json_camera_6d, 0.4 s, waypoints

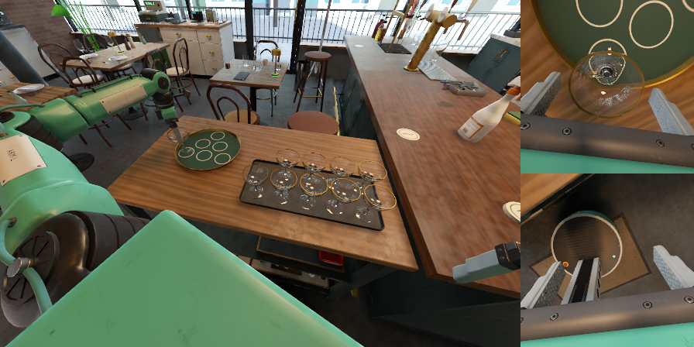R 343 167 227, 1 67 74, 84 39 -37, 110. L -362 -181 757, 1 67 75, 47 66 -59, 110. Base. Camera 563, 0 -67 -74
{"right": {"position": [0.343, 0.167, 0.227], "rotation": [0.535, -0.630, 0.563, 0.845, 0.390, -0.366], "gripper": 0.110}, "left": {"position": [-0.362, -0.181, 0.757], "rotation": [0.883, -0.355, 0.309, 0.470, 0.655, -0.591], "gripper": 0.110}, "base": [0.000, 0.000, 0.000]}

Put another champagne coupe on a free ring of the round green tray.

{"right": {"position": [0.343, 0.168, 0.227], "rotation": [0.534, -0.631, 0.563, 0.845, 0.391, -0.365], "gripper": 0.110}, "left": {"position": [-0.312, -0.188, 0.698], "rotation": [0.890, -0.344, 0.299, 0.456, 0.661, -0.596], "gripper": 0.110}, "base": [0.000, 0.000, 0.000]}
